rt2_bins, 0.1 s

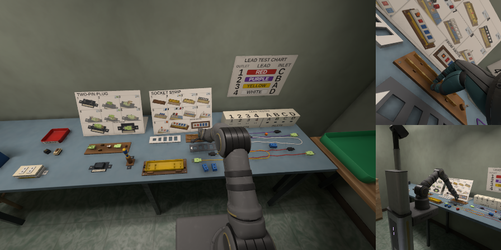R 647 28 23, 17 0 -99, 99 -1 17, 0, tips 13 32 104, 14 45 106, 5 37 59. Base. Camera 23 153 724, 73 -5 -68, -7 -100 0

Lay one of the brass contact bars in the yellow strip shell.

0 126 130 135 128 128 128 254 128 128 128 128 128 128 128 128 128 128 128 128
